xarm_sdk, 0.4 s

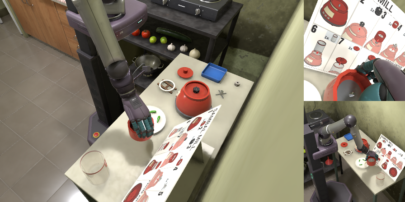R 429 -234 131, 0 0 -100, 97 -26 0, 96, tips 15 -9 124, 21 102 125, 3 101 125, -13 97 122, -28 96 107. Base. Camera 738 -569 803, -40 51 -77, 79 62 0
arm.set_servo_cartesian([429.1, -233.8, 131.4, -179.9, 0.2, 74.8])
arm.set_gripper_position(847)
arm.move_thumb(15.3, -9.3, 123.9)
arm.move_index(21.0, 101.7, 125.3)
arm.move_middle(3.1, 101.1, 125.3)
arm.move_ring(-12.7, 97.2, 121.8)
arm.move_little(-27.8, 96.1, 106.6)
base.move(0.0, 0.0, 0.0)

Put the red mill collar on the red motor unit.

arm.set_servo_cartesian([455.2, -117.7, 168.5, -179.2, 0.2, 74.8])
arm.set_gripper_position(723)
arm.move_thumb(14.8, 34.4, 126.0)
arm.move_index(20.0, 80.7, 129.3)
arm.move_middle(5.2, 83.1, 125.3)
arm.move_ring(-12.2, 92.0, 122.5)
arm.move_little(-27.9, 96.1, 106.1)
base.move(0.0, 0.1, 0.0)
